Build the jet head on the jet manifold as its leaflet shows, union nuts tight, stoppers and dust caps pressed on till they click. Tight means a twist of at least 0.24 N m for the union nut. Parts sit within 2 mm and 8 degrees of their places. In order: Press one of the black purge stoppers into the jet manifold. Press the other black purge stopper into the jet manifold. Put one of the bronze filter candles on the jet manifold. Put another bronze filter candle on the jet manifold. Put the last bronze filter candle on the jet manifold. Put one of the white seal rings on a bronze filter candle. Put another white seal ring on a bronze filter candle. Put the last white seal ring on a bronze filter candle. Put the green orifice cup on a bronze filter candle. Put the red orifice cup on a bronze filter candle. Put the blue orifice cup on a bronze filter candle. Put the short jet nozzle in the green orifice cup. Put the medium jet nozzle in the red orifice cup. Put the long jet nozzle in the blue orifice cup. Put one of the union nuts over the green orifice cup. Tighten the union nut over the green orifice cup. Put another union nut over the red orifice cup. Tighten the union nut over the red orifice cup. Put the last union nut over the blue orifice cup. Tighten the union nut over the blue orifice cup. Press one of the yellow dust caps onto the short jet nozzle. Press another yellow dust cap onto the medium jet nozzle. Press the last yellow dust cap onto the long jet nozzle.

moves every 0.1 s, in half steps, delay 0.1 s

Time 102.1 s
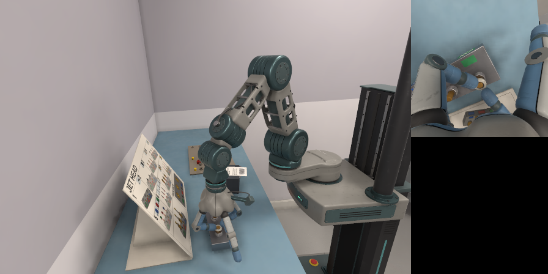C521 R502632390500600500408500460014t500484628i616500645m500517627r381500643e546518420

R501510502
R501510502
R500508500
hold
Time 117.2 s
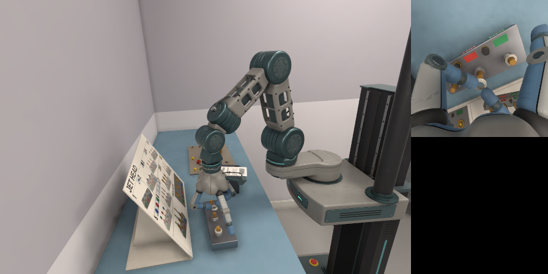C521 R500627407500600500408500460013t500484628i616500645m500517628r381500643e549515433

R500516500
R500512500
hold
hold
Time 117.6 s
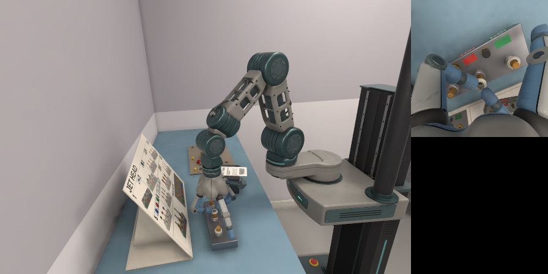C521 R500630407500600500408500460013t500484628i616500645m500517628r381500643e547516432

hold
R500502500
R500504500
R500506500
R500506500
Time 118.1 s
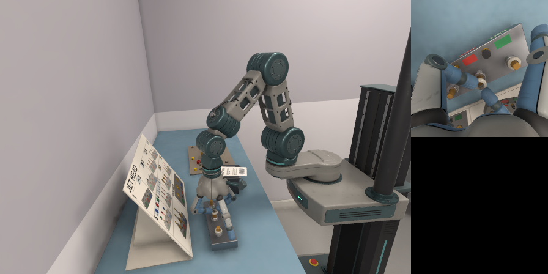C521 R500631407500600500408500460013t500484628i616500645m500517628r381500643e547516431

R500506500
R501506502
R501504502
R500502500
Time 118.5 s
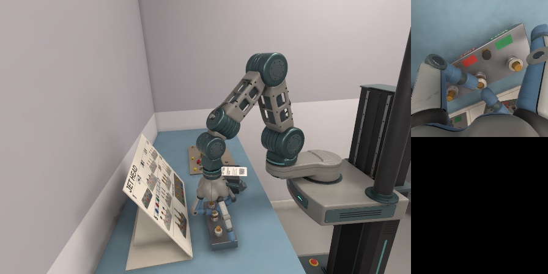C521 R500632407500600500408500460013t500484628i616500645m500516628r381500643e546516431

hold
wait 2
R500504500
R500508500
R500510500
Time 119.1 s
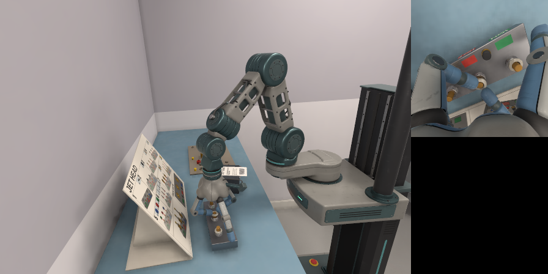C521 R500632407500600500408500460013t500484628i616500645m500516628r381500643e546516431

R500508500
R500508500
R500508500
hold
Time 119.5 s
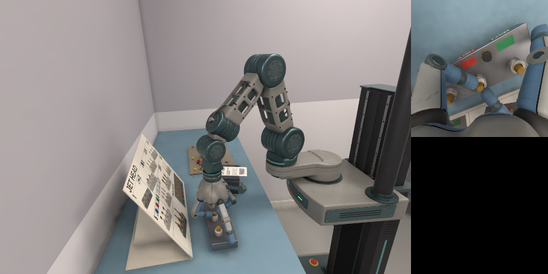C521 R500634407500600500408500460013t500484628i616500645m500516628r381500643e544517430

hold
Rm500499499
Rt500501500
Rt500499500m500501500
Rt500496500m500503500
Rt500494500m500506500
Rt500490500i504500497m500510500r498500498
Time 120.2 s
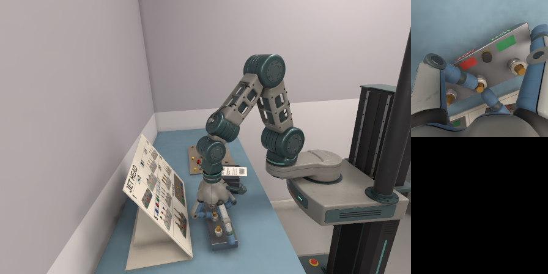C521 R500635407500600500408500460017t500482627i616500645m500518627r381500643e544517430

Rt500493500i506500495m500507500r496500497
Ri506500495r496500496
Ri505500496
Rr498500498
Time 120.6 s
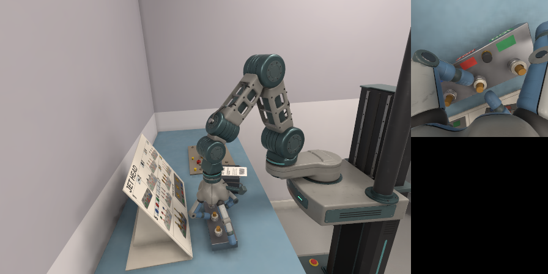C521 R500635407500600500408500460032t500474627i621500640m500526627r378500640e544517430

Ri502500498
Rr499500499
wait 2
R501488502
R501474504
R502460514500498500500
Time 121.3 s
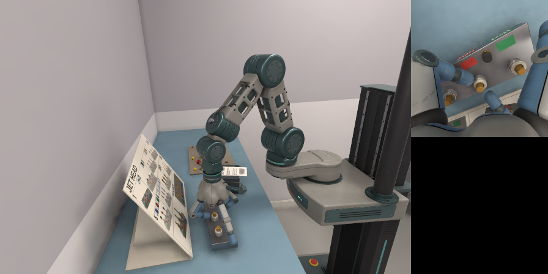C521 R500634407500600500408500460033t500474627i624500638m500526627r376500638e545517430

R500452531500494500500
R501452560500492500500
R503458590500488500500
R503470605500486500500
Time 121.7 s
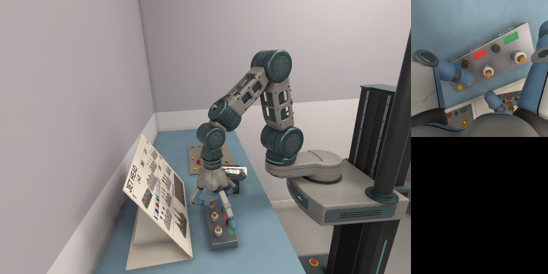C521 R500625414500600500410500457033t500474627i624500638m500526627r376500638e552514437

R503482611502486499500
R504490612502486499500
R504494612502484499500
R504498612502484499500
